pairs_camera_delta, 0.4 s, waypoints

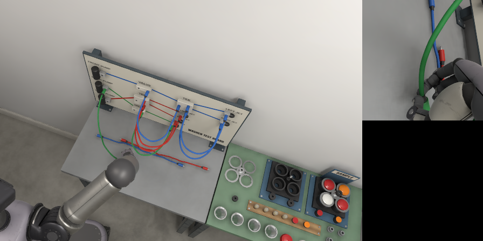R -240 193 1469, 12 47 88, -37 -80 48, 0, tips 15 30 90, 16 45 91, 5 38 53, -8 36 47. Base. Camera 1443, 11 -43 -89

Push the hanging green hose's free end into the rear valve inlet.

position x=-22 y=-45 z=-2 rotation rx=-10.2 ry=-1.6 rz=-29.8 grip=+1 thumb thumb_x=+0 thumb_y=+7 thumb_z=-3 index index_x=+1 index_y=-7 index_z=-4 middle middle_x=+0 middle_y=+0 middle_z=+0 ring ring_x=+0 ring_y=+0 ring_z=-1 | base forward=+0 left=+0 turn_left=+0.0
